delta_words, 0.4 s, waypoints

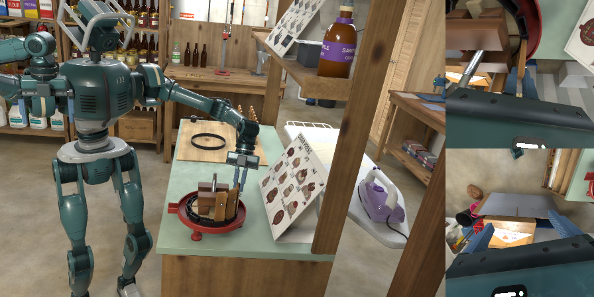R -466 389 977, 0 100 0, 94 0 33, 110. L 113 628 1084, -9 90 -43, 98 -1 -22, 11. Base. Camera 798, 4 41 91, 100 -9 0

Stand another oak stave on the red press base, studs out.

R right 0 L down 2 open 13 B500500500
